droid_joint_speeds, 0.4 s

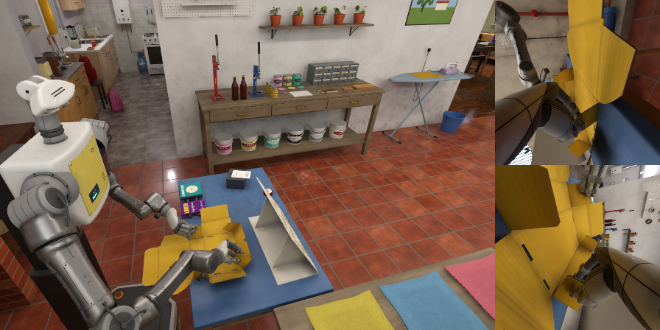R joints 27 39 -60 101 30 -25 -44, 628 -90 842, 72 8 -69, -10 99 0, 0, tips 17 43 133, 24 56 135, 6 56 135, -11 56 132. L joints -18 26 -43 119 -10 -25 -52, 430 111 835, 84 8 -53, -9 100 1, 0, tips 18 -46 132, 20 -63 133, 3 -57 134, -12 -47 128. Torso joints 833. Base. Camera 570 -867 1821, 11 83 -54, 99 -13 0

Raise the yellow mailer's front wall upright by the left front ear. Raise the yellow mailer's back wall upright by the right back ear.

[-0.24, -0.08, 0.11, 0.01, -0.31, 0.11, -0.06, 1.00, -0.002, 0.000, 0.000, 0.000, 0.000, 0.000, 0.000, 0.000, 0.000, 0.000, 0.000, 0.000, 0.00, 0.00, 0.00, 0.00, 0.00, 0.00, 0.00, 1.00, 0.000, 0.000, 0.000, -0.002, -0.004, -0.001, 0.000, 0.000, 0.000, 0.000, 0.000, 0.000, 0.000, 0.000, 0.000, 0.000]
